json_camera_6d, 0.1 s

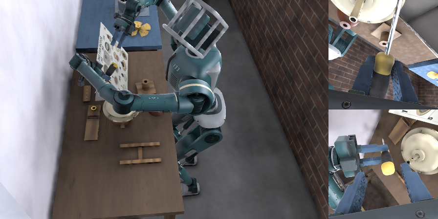R -242 -328 1540, -42 89 15, 38 2 93, 52. L -297 -170 1555, 45 21 87, -64 -60 48, 27. Base. Camera 1371, 3 -64 -76
{"right": {"position": [-0.242, -0.328, 1.540], "rotation": [-0.823, -0.449, 0.348, 0.378, 0.025, 0.926], "gripper": 0.052}, "left": {"position": [-0.297, -0.170, 1.555], "rotation": [-0.622, 0.770, 0.140, -0.638, -0.602, 0.480], "gripper": 0.027}, "base": [0.000, 0.000, 0.000]}

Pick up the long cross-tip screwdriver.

{"right": {"position": [-0.242, -0.328, 1.540], "rotation": [-0.823, -0.449, 0.348, 0.378, 0.025, 0.926], "gripper": 0.052}, "left": {"position": [-0.298, -0.192, 1.556], "rotation": [-0.540, 0.831, 0.137, -0.727, -0.542, 0.421], "gripper": 0.000}, "base": [0.000, 0.000, 0.000]}
